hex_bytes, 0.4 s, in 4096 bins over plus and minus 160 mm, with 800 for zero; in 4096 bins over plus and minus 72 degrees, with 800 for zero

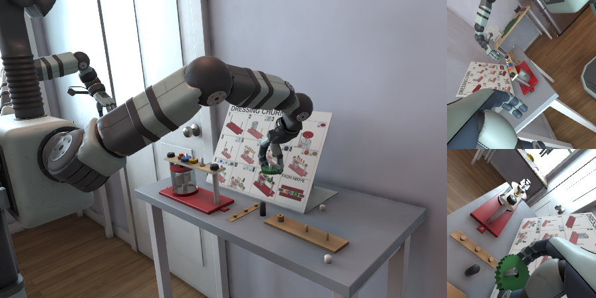R 111 328 931, 1 100 0, -52 1 85, 49, tips 13 10 104, 20 71 106, 5 72 105, -8 36 47. L -461 240 1335, 1 100 0, -81 1 59, 46, tips 13 -10 104, 20 -68 105, 5 -69 105, -8 -34 56. Base. Camera 469, -2 27 96, 100 7 0

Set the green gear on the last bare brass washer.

9D6B546DF7F880659C9368008008008008008008008008008008008007FD8058038008008006D9800800800800800800800800800800800800800800800
